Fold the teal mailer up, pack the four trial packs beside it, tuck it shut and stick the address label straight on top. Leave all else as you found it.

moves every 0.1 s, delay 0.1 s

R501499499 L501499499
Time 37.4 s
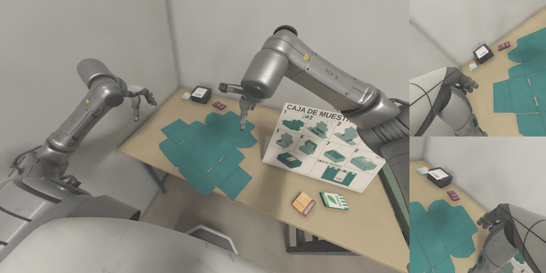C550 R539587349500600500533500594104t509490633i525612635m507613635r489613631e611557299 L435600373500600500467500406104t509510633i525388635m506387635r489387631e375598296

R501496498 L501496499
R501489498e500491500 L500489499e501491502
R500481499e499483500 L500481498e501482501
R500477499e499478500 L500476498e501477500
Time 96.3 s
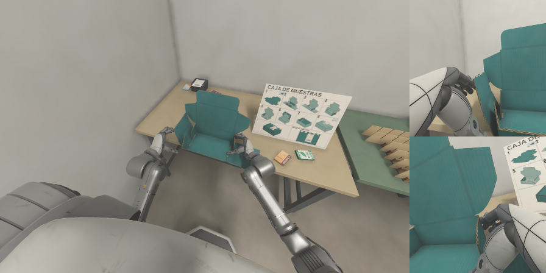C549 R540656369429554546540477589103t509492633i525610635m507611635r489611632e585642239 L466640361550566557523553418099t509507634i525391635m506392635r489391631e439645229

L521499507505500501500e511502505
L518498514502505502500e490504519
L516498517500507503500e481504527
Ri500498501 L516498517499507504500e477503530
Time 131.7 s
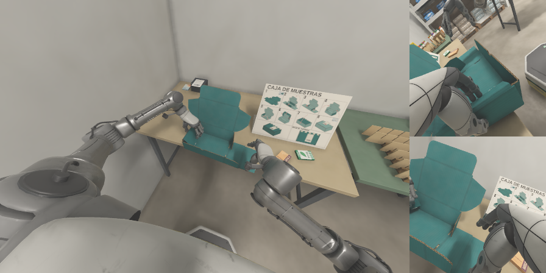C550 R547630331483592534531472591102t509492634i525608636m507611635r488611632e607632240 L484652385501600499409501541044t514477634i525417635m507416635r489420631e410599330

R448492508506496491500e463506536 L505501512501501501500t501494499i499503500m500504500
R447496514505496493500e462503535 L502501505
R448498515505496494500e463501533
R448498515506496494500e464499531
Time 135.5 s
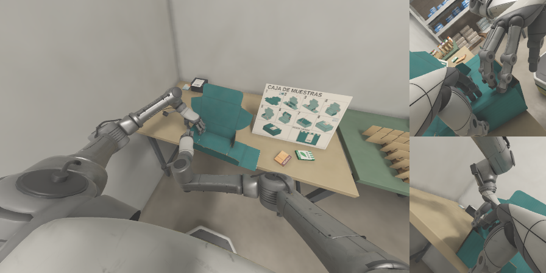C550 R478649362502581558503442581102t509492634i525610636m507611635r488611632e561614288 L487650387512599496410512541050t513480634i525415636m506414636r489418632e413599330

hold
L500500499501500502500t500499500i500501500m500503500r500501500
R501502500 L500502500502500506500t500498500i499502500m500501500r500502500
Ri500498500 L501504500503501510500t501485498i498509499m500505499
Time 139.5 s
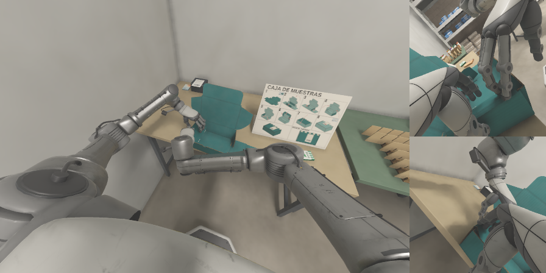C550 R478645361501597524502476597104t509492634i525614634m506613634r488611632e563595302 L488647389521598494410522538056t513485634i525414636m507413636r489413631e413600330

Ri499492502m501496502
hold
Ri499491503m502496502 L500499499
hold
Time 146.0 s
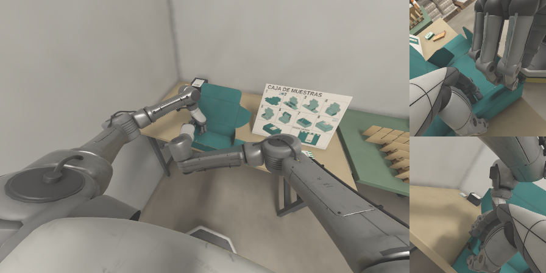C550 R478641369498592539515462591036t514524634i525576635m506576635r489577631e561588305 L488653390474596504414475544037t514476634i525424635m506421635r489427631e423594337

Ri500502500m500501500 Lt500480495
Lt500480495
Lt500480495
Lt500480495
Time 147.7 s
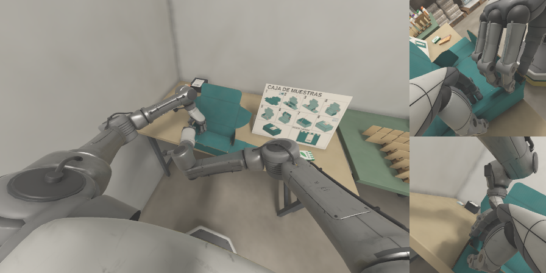C550 R478644369496585553511448585036t514525634i524577635m506577635r489577631e561592303 L488652390486599502410486541040t514478634i525422635m506421635r489426631e419596335

R501503499504498501500 L500491498498496486500t500500499i500499500m500498500r500499500
R501503499505498500500 L500491499497496486500t500499500
R502504500507498501500e503514493 L497486498498497491500t500501500i500497500m500496500r500496500
R503505500511496502500e506522488 L494476497500499498500t499505500i500492500m500493500r500488500e489490502
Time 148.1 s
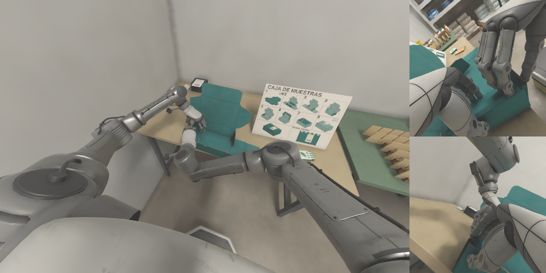C550 R479645370493580560510441580036t514525634i525577635m506577635r489577631e563595301 L488647390504600499407504536045t513481634i525421635m506419635r489424631e414597332

R504505500513494502500e507519489 L493469496501501503500t498510500i500489501m500490501r500484500
R504505500514493502500i499498500e505511493 L493467497501501504500t500501500i500498501m500497501r500494500
R503504500510495502500e503505497 L488479501499495502500t500501500i500499500m500499500r500498500
Ri499497500 L481492505497488498500t500501500i500498500m500498500r500498500
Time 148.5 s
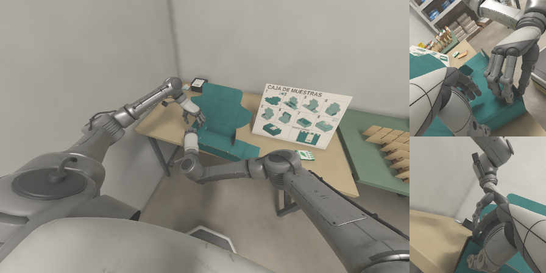C550 R479646370486568572505428569037t514524634i525578636m506577635r489577631e565600299 L484636389501600500406501534056t513486634i525414636m506412635r489413631e408591333

L475501507496484496500t499507500i500492500m500493500r500493500
L474503507496482495500t498509500i500490500m500490500r500490500
R501501500500500500500 L475503507496482495500t499508500i500491500m500492500r500491500
Ri499496499m500499500 L476502507496482495500t499505500m500496500r500495500
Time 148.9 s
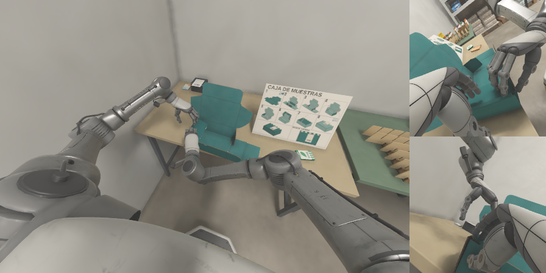C550 R479646370485567573505427568037t514524634i525578636m506577635r489577631e566600299 L473637392508600494401509510075t511494634i525403636m506403635r489403631e400593327

L475502508496482495500i500498500
Rt500501500 L475503507496483495500
Ri500496499 L476503507496483496500
Rm500498500 L478503506495483496500
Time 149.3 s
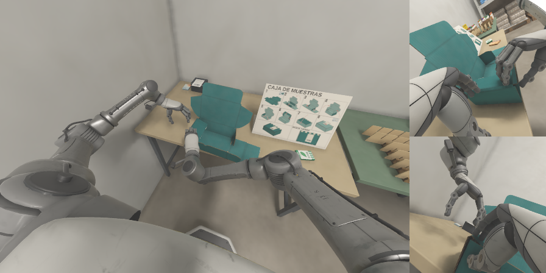C550 R479646370485567573505427568037t514524634i525577635m506577635r489577631e566600299 L463638396517598491403515483079t511497634i525402636m506402635r489401631e393594320

Ri500495499 L484504506494483496500
Rt500501501 L491505506493483496500
L498505506492483496500
L502506505492484496500
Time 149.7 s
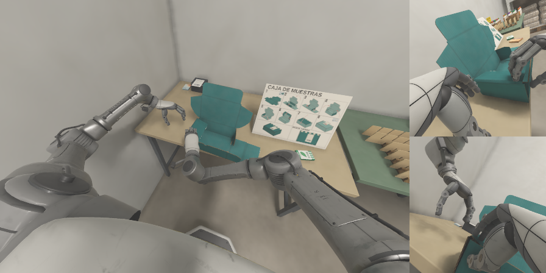C550 R479646371485567573505427568037t514524635i525577635m506577635r489577631e566600299 L459640399526596486411518458079t511497634i525402636m506402635r489401631e390596317

Rt500501500 L505507504491485496500
L506507504491485496500
L507507504491484496500
Rt500501499 L506507504491484496500
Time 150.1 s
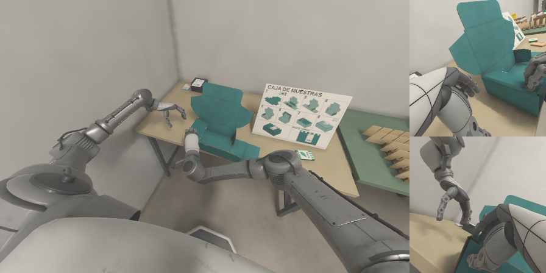C550 R479646371485567573505427568036t514525635i525577635m506577635r489577631e566600299 L461643401536591480425516436079t511497634i525402636m506402635r489401631e391599315

L506507504491485496500
L506507504491485496500
Ri499495500 L507507504490485495500
L507507504490485495500
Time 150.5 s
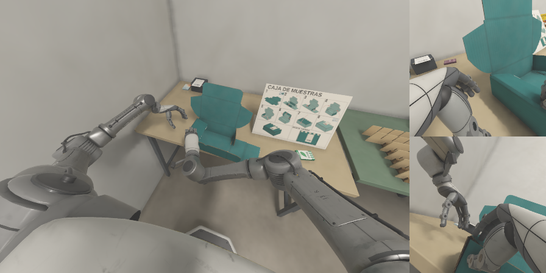C550 R479646371485567573505427568036t514525634i525577636m506577635r489577631e566600299 L465647403548584476444508417079t511497634i525402636m506402635r489401631e392602314

Rm500498501 L509508505490486495500e507504503
L512509506488489494500e513504507
L515509507489498493500
L518509508491507493500
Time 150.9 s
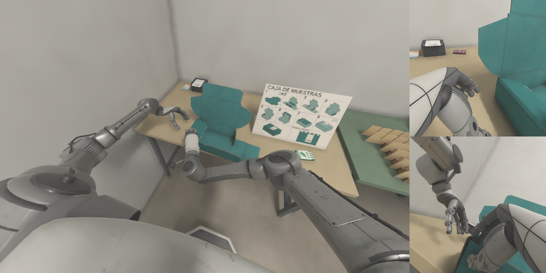C550 R479646371485566573505427568036t514525634i524576636m506576636r489577631e566600299 L469651406557576469454499411079t511497634i525402636m506402635r489401631e398604317

Rt500502500i500496499 L519507508493513492500
L520506507494515492500
Rm501499499 L528505500495514493500
Ri500496499 L537505492496511495500
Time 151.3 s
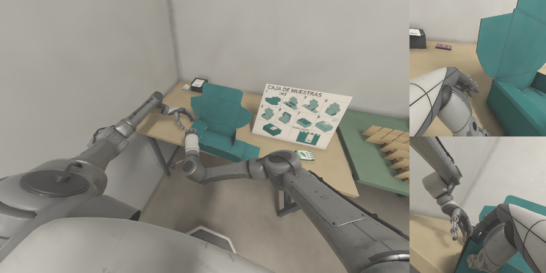C550 R479646370485566573505427568036t514525634i525576636m507576636r489577631e565600298 L478654407558565451437498422079t511497634i525402636m506401635r489401631e416602329

L530503490498506498500
L513500494
Ri499496499m500499500
L499499499
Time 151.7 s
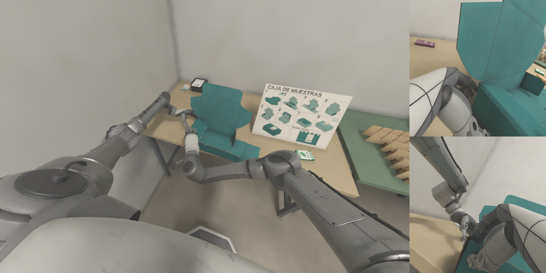C550 R479646370485567573506427568036t514525634i525577636m507577635r489577631e565600298 L486655405556563447433497426079t511497634i525402636m506402635r489401631e421603331

Rm499499500
R501501499t500501500 L502498498499499500500
R502501499 L502497496497498500500
R503501498 L501497495495497500500
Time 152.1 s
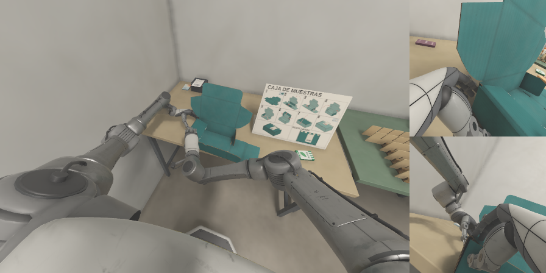C550 R479646370485567573505427568035t514525634i525577635m506577635r489577631e565600298 L486654404557562446434496425079t511497634i525402636m506402635r489401631e421604330

L501497494495496500500
R503500498 L502496494497495500500
R503500498t500500499 L501497493498495500500
R503500499 L500497493498495500500
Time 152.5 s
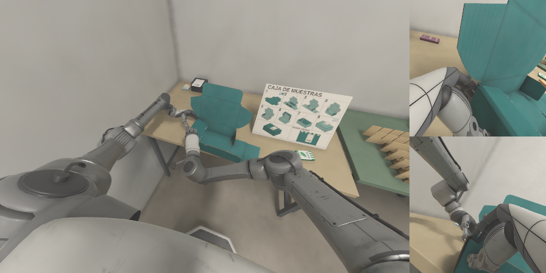C550 R480646370485567573505427568035t514526634i525576635m506576635r489577631e566600298 L487654402561559447439492421079t511497634i525401636m506402635r489401631e416606327

R503500499t500499500 L500497493498495500500
L500498494
Rm500501500 L500499496500499499500i500503500
hold
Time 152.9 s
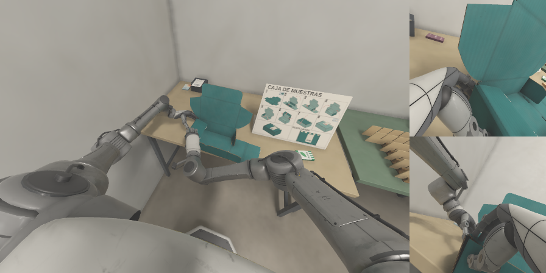C550 R481646370485567573505427568035t514525634i525575635m506576635r489577631e567600298 L487653401563558449443490419080t511496634i525399635m506401635r489401631e413607324

Ri500498499
Li500504500
R501500500499505500500i500498500
R501499500498512500500i500498500
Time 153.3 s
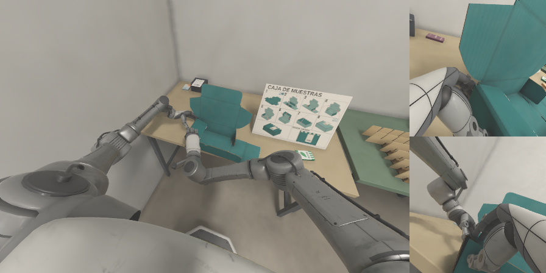C550 R481646370487567573507427568036t514525634i525575635m506577635r489577631e566601298 L486653401563558448443491419080t511497634i525400635m506401635r489401631e413607324

R502499501497516499500e476516490 L501498497
R502499502496517499500i500499500 Li501504501
R502500502494517501500 L501499497
R503500502492516503500t500501500 L501499497
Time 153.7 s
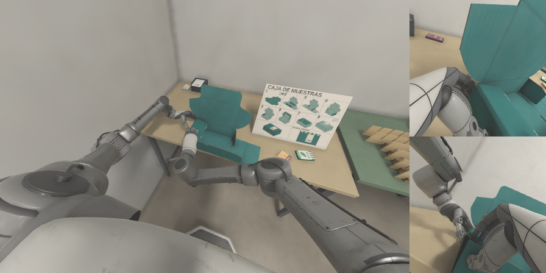C550 R482646370503572570523432569036t514524634i525575635m506577635r489577631e557607294 L487653401563558448442491419079t511496634i525401636m506401635r489401631e413607324

R504500502491515505500i499500500e478500499 L501499497500499500500t500501499
R504500503490515505500e479492504
R503500503488512506500t500501500e485488507 L501498497500499500500
R503501503486508508500e495486509 L500498497500498500500i499503500
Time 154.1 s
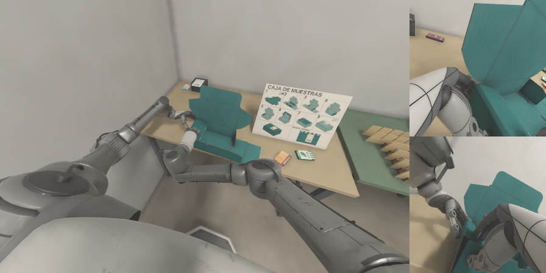C550 R483647371510582556543445572037t514524634i524576635m506577635r489577631e549605295 L487653400564558449443490418080t511497633i526401636m506401635r489401631e412608323

R504502503485505509500i500499500e502485510
R504503503485504509500t500502500e503485510 L501499498500499500500i499504500
R503504503489502507500i501498501e502490507 L501499498500499500500t500500501
R501504502494501503500i501497501 Li500504500
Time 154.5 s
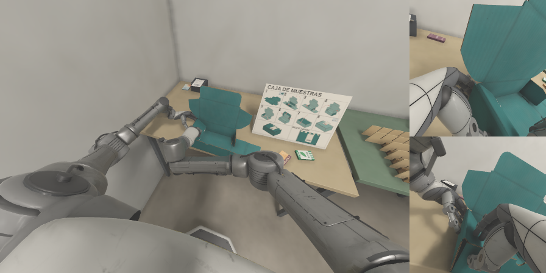C550 R484648372502592540553465577037t514524634i524577635m506577635r489577631e551599299 L487653400565558450445490417080t511497633i524401635m506401635r489401631e411608323

R500501500
hold
hold
R502502500494500504500t500502500i500498499e505493504 Lt500499500
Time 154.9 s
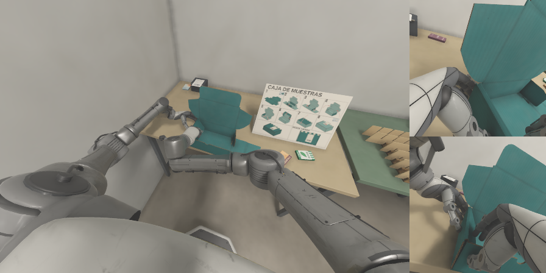C550 R484648372502592538554467578037t514524634i525577636m506577635r489577631e551599299 L487653400565558450445490417080t511497634i525402635m506401635r489401631e411608322

R504503501488500509500e511487509
R505503502485500512500e514485510
R505504502485500512500e514485509
R503504502487499513500i501500500e515485508
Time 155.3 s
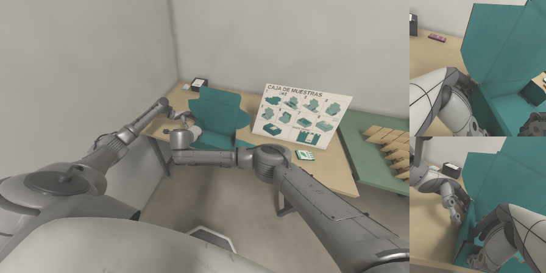C550 R485650372488597520557490581036t514524635i525575635m506577635r489577631e556593302 L487653400565558450445490417079t511497634i525402635m506401635r489401631e411608322

R502505502489497513500t500502499e518487507
R501503502493491510500e519491505
R499501501498484506500t501503499i500501500
R497499502502482503500 Li501502501
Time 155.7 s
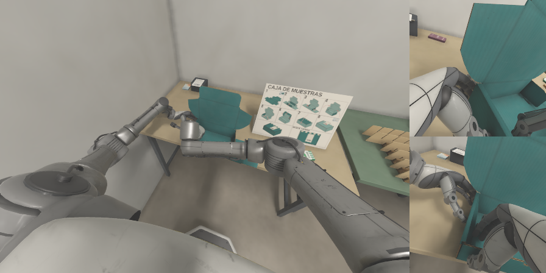C550 R485652373473596507547507588036t514524634i525576635m506577635r489577631e565589304 L487653400565558450445490417079t511497634i525402635m506401635r489401631e411608322

R496499501503483502500
R497499500502489501500
Li500502500
hold
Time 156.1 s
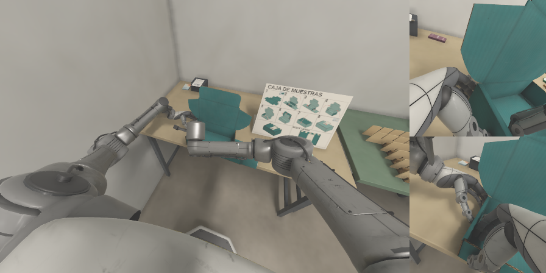C550 R483652373471596505532505595037t514524634i525577635m506577635r489577631e568589304 L487653400565558450445490417079t511497634i525402636m506401635r489401631e411608322

hold
R499499499499494500500 Li500501500
R498500499498489500500t501503500e503491503
R499501499498491500500
R499502499498495500500
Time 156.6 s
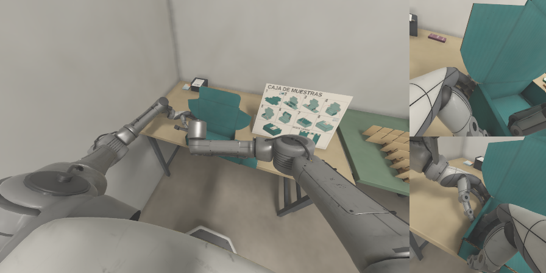C550 R483652373471596500524507597037t514524634i524577635m506577635r489577631e569587305 L486653400564558450445490417080t511498634i525402636m506401635r489401631e411608322

R499504499t501504500 Li500499500
R499504499498498500500i502500500 L502499498t500497500
R499505499498498500500t501505500
R499505500498498500500
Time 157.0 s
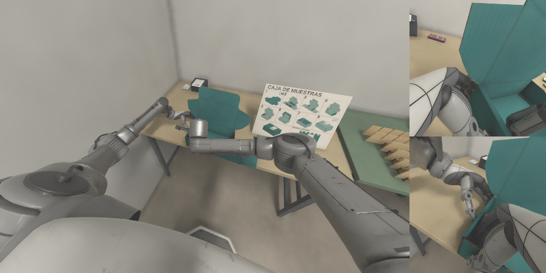C550 R483653373471596497521509597036t514524634i524575635m506577635r489577631e569587305 L486653400564558450444491417081t511498634i525402636m506401635r489401631e411608323

R499505499498498500500i502502501
R499505499498500500500 Lt501496500
R500503498499506501500t501505499i502503501
R501502497500512501500
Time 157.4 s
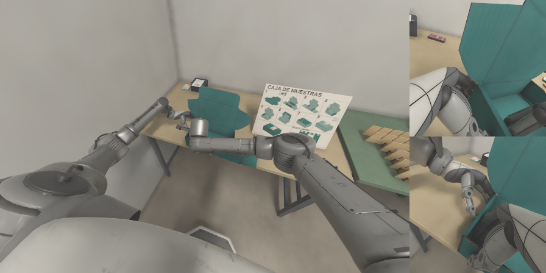C550 R483655373471595495522512597035t514525635i525575635m506577635r489577631e568588305 L486653400564558450444491417080t511498633i525401636m506401635r489401631e411608323

R503500497501515500500i502503501
R504499497502516500500
R504499496502516500500t500502500i500502500e490506498
R503499496502515500500e490505498 Lt500497501i499502500
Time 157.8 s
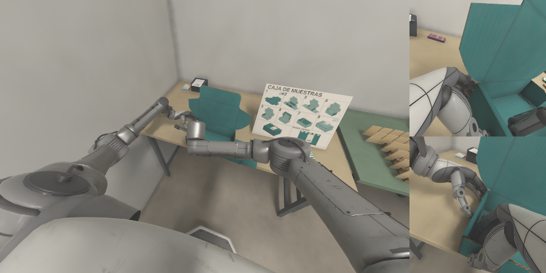C550 R484655372469595503542511590034t515527634i527577636m506577635r489577631e566591303 L487653400564558450444491417080t511497633i525400635m506401635r489401631e411608322

R502498497502510500500t500501500
Li499503500
Ri500501500
Rt500501499 Li500503500m500502500
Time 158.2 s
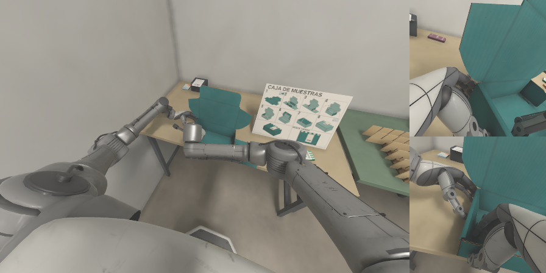C550 R485655372470595509553509585035t515526634i526577636m506577635r489577631e564592303 L487653400565558450445490417080t511496634i525400635m506400635r489401631e411608322

Rt500500499i499500500 Li500503500
R500499500500495500500 L501498499497500500500
R499499501500490501500 L501497500494500501500i500503500m500502499
R499498502500487501500 L501496500492500501500t500498500i500503500
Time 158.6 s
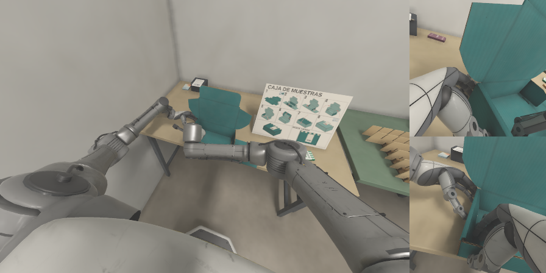C550 R485655372470595507548509587037t514524634i525577635m506577635r489577631e566591303 L487653400564556448444488418079t511496634i525401635m506401635r489401631e412607324

R499498501500487501500t500502500 L501495500492500501500
R499498501500487501500t500503500i500498500m500499500r500497500 L501495500492499501500m500501500
R498498501501488501500t500508499i500495499m500498499r500494500e507493502 L502496501491500502500
R499498500501492501500t501512498i500493499m500496499 L503495503488501504500t500499500
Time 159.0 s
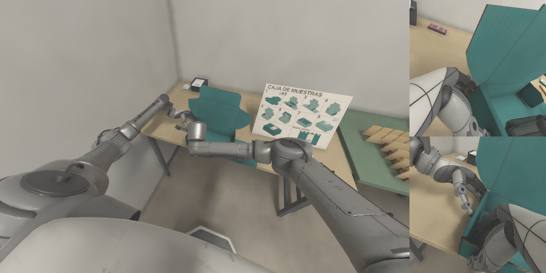C550 R484654373468595501531509595038t514523634i524577636m506577635r489576631e569589304 L487651400564550442445477420078t511496634i525403635m506402635r489401631e415604327

R501499500500497501500t501510498m500498499 L504493505485501505500
Rt500507499m500498500r500498500 L506492505484501507500i500500501m500501501
Rt500503500i501500500r500498500 L506492503485500509500i500499501
Rt500501500 L507492500491497509500t500501500i500498500
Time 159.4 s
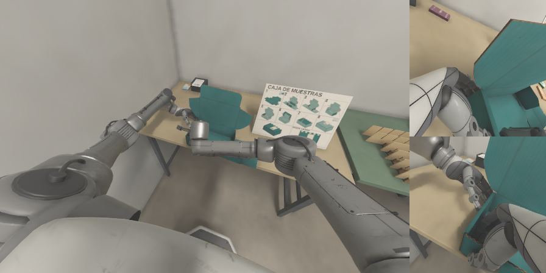C550 R483654373467594500526510596028t515529633i524571635m506574634r489571631e570588304 L488649403559541431446456428078t511496634i525403636m506401635r489399631e425597336

Ri500502500m500501500 L508493497496495508500e495495501
R499499498500499500500t499500500 L505498495499496505500r500503500
L503502496m500503500
R500499500500498500500t500499500i501502501 L503504498t500498500
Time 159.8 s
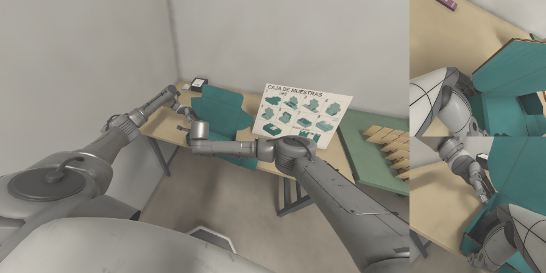C550 R483654373467594499526510596030t515527634i524572634m506574635r489570631e570588304 L490647403559542431454447428081t511498634i525401635m507400636r489401631e422596336

Ri501503501 L503505498
R500498500501498500500 L503505497r500499500
R499498499501498500500 L502505496t501496500
Lt501495501m499502499
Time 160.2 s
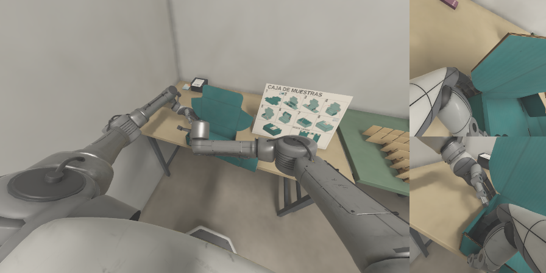C550 R483655373467595499523510597031t515526634i523572635m506574635r489570631e570588304 L490649403559542431454447429082t510500633i525401635m507402636r489401631e424596336

Ri501502500 Lt501494501
hold
Lt501492501
hold
